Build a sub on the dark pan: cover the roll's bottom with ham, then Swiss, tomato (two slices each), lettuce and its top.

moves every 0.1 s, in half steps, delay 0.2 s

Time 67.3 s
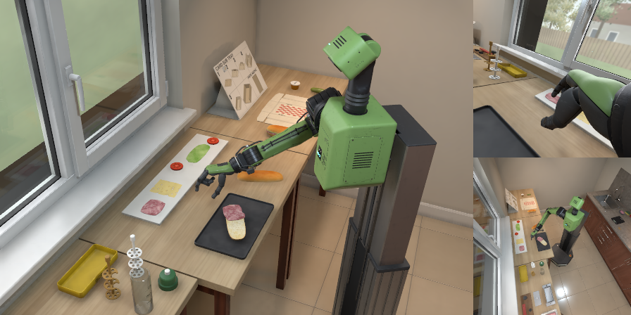C533 R479793636457585471410456506035t515513625i516581626m506544574r490540566e587741673

R392510498514526493500
R389506499512522487500
R387506506511520485500
R389508512511516483500
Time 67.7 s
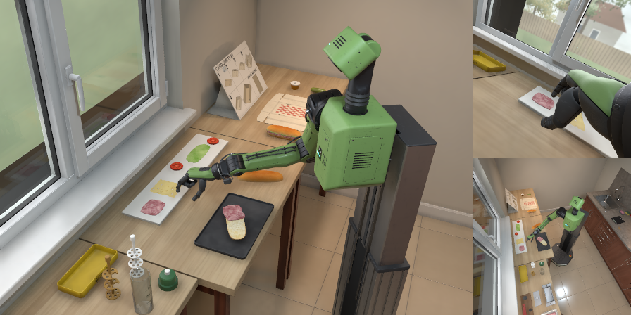C533 R459797637454588490412457521035t515513625i516581626m506544574r490540566e574758655

R394510518508512482500
R405516521505510485500
R422524521503506486500
R448534515502504489500
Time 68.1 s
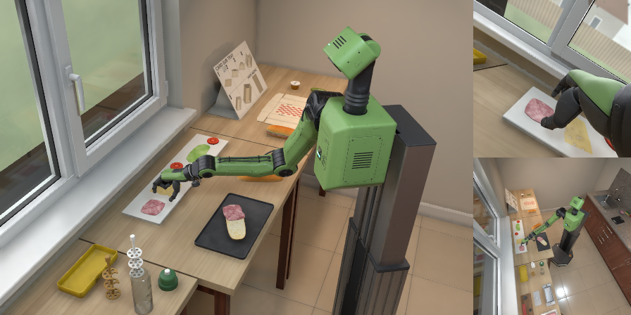C533 R437799639465594501410466528035t515513625i516581626m506544574r490540566e550761639

R472534511501502491500
R490524508
hold
hold
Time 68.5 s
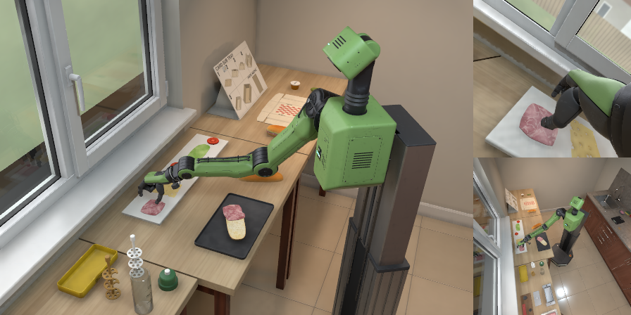C533 R425806641474596503409474531035t515513625i516581626m506544574r490540566e534755632

hold
hold
hold
R503516501498500501500
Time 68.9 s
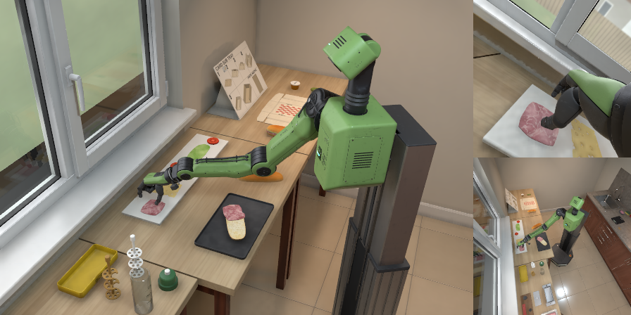C533 R425807642474596503408474531035t515513625i516581626m506544574r490540566e533755632

R503530501
R503530501
R502516499
R515506494498500501500
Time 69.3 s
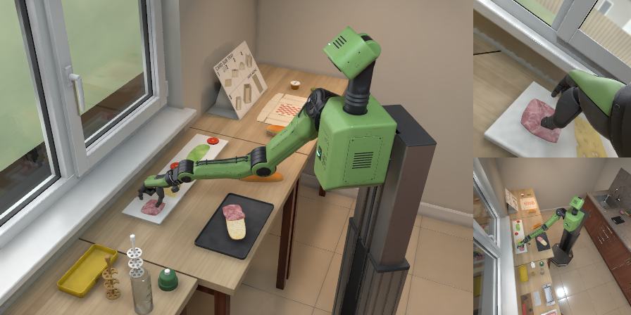C533 R425811642474596502409474531035t515513625i516581626m506544574r490540566e533755632

R528506489
R534504489498500501500
R534504489498500501500t500496500
R536504489498500501500
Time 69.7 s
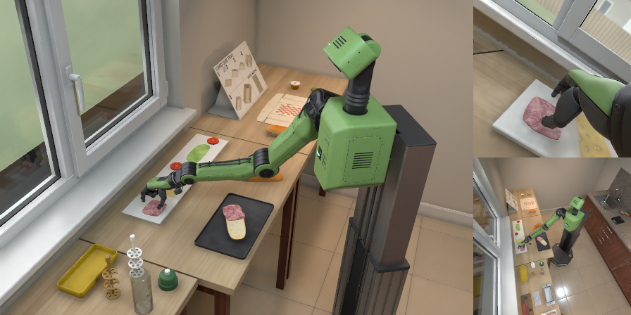C533 R429812641473596501409474531032t515515625i516581626m506544574r490540566e535757632

R534504487498500501500t500495499
R522500492
R513494495t500495500
R521488492500500500500
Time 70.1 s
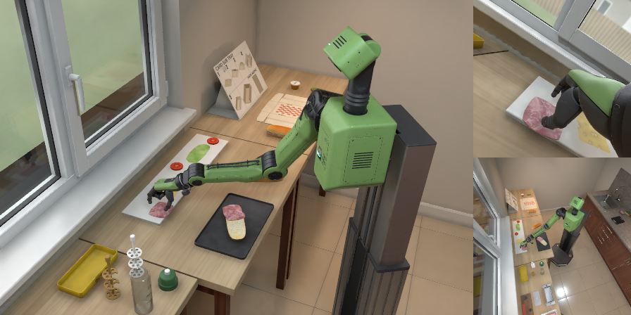C533 R435812638472596499409474531034t515514624i516581626m506544574r490540566e543760634

R534486487498500501500t500500501
R546500485496500501500t500502500
R544516486494498502500
R527526492
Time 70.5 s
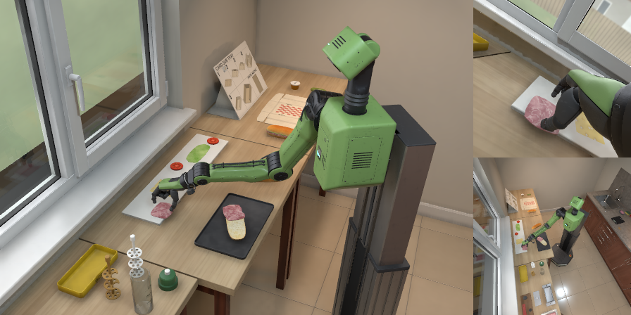C533 R439810637473596498409474531038t515510624i516581626m506544574r490540566e548762635

R505524496t500501500
R485518501
R476508505
R482502504
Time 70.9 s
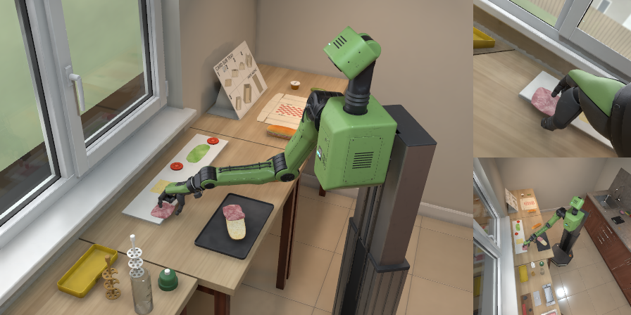C533 R445814635472596496409474531035t515512624i516581626m506544574r490540566e554763636

hold
hold
hold
hold
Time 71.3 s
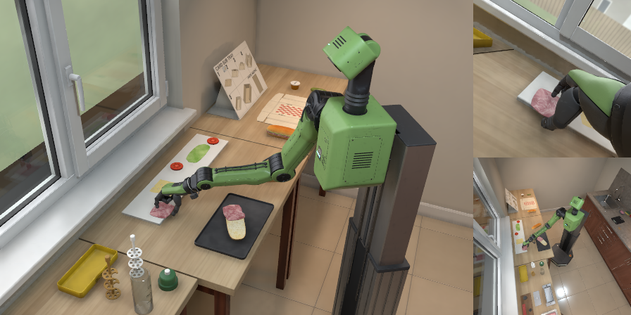C533 R441815636472596496409474531035t515512624i516581626m506544574r490540566e550763635

R501500502501500497500t500504500i499496500
R503498501t500505500i499495500
R500496500501500497500i500495500
R501498497502502495500t500504500i500495500
R499496498502502493500t500504500i500494500
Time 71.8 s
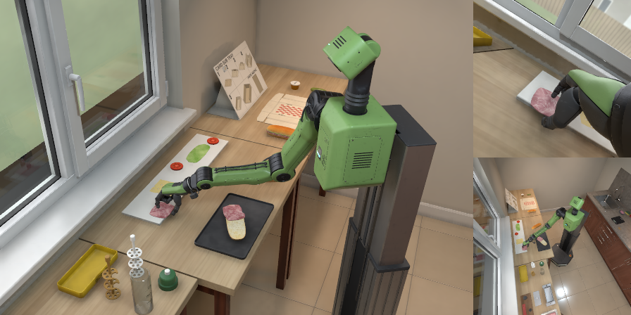C533 R442815636472596497408475531032t515514624i515579626m506544574r490540566e550763635

R499496498504502492500t500504500i500494500
R499496498503500490500t500504500i500494500
R499496498503500490500t500504500i500494500
R499496498502502489500t500504500i500494500
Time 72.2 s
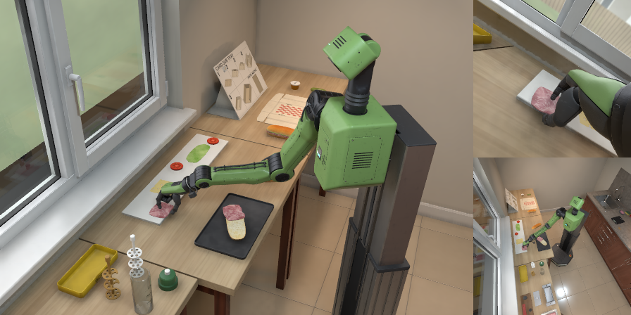C533 R442814636476597498408478532024t515519624i515572626m506544574r490540566e549762634

R499498498503502486500t500504500i500494500
R497500499504500483500t500504500i501494500
R496502500506500481500t500505500i501494500
R497502497505500479500t500505500i501494500
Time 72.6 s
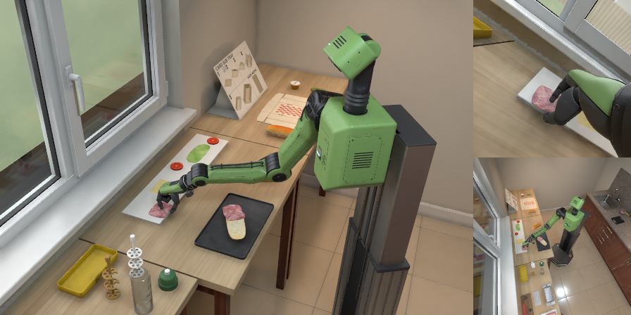C533 R442814636485599501407486533015t515524624i515564626m506544574r490540566e546762633

R497500497505500479500t499505500i500494500
R499500498502500478500t499505500i500493500
R500502500503500480500t500505500i501493499
R502502499t500505500i501492498
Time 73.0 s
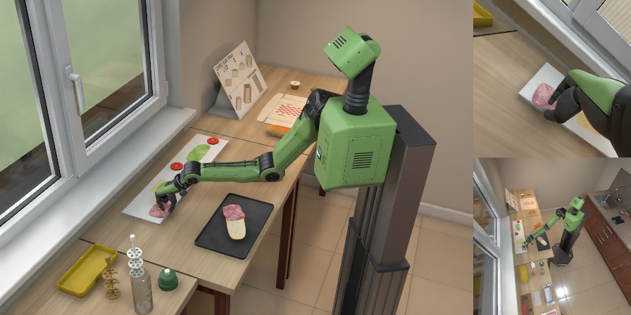C533 R442814636499600504405498532006t515530625i516558626m506544574r490540566e539759630

R503502501500500500500t500505500i501493498
R504500500499500513500t500506500
R505500502497502520500t500507500
R507498502495500526500t500508499
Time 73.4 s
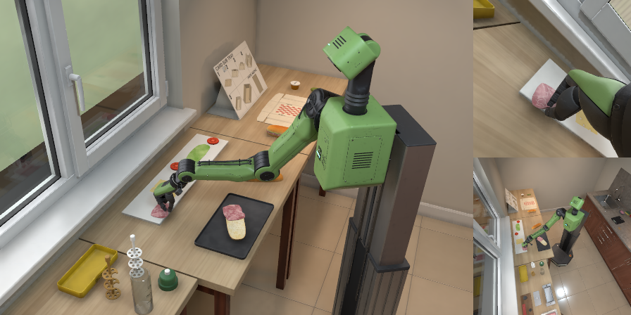C533 R442814635507600505405505532000t515534625i517551625m506544574r490540566e536758629

R506496500495500526500t501507498
R504494499495498521500t501508498i501493498m500500497r500500498
R500490500497498516500r500500497
R496482501497498514500t501508498m500500497r500500497
